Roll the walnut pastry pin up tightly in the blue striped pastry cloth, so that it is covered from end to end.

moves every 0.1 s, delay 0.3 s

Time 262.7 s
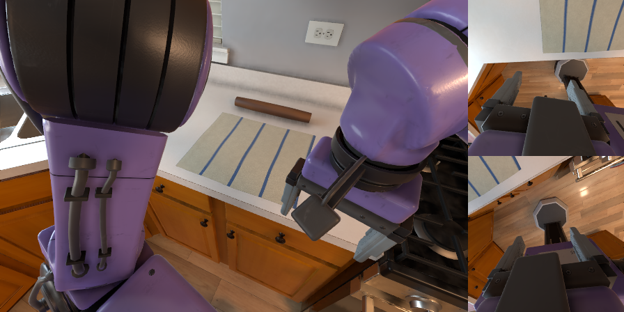C546 R530570282500600500579500439094e586517219 L454567361500600500579500439094e483511282

hold
Le494497498
Le485493495
Le476490493
Le476490493
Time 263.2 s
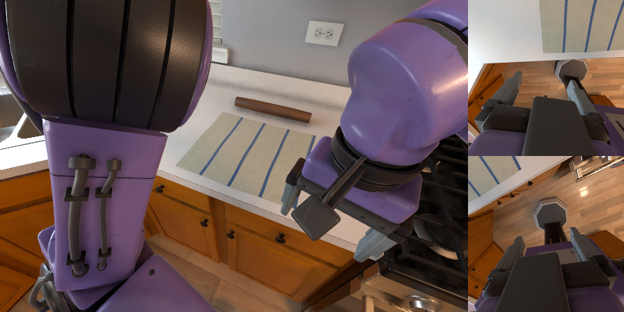C546 R530570282500600500579500439094e586517219 L454567361500600500579500439094e482510282

hold
hold
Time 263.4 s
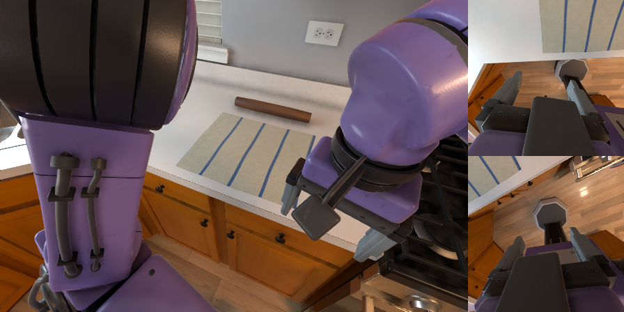C546 R530570282500600500579500439094e586517219 L454567361500600500579500439094e479509281

hold
hold
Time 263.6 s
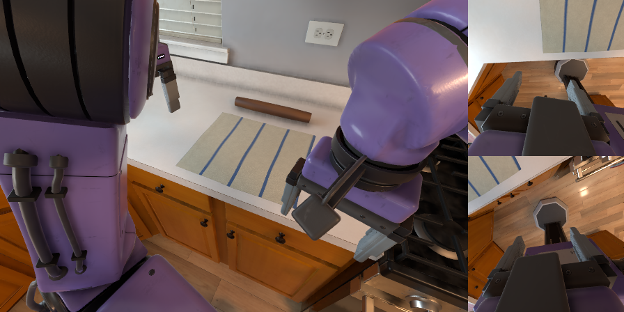C546 R530570282500600500579500439094e586517219 L454567361500600500579500439094e475507280

B500500504
B500500511
